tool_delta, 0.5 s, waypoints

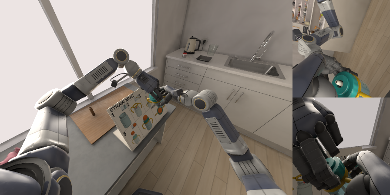R 67 363 413, -61 77 17, -13 -31 94, 52, tips 16 14 124, 21 82 126, 4 82 125, -13 79 122, -27 76 109. L 42 326 399, 43 85 30, -63 5 77, 52, tips 15 -13 124, 23 -79 125, 6 -80 125, -10 -43 56, -22 -42 51. Base. Head 10 40. Camera 627, 0 65 76, 100 0 0

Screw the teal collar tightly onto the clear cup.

R501502499530502486485t504543486i499476496m500486497r500497500l500500500 L499498501501502587485t502458487i498523495m500523493r500500500l500500500 B500500500 E499500
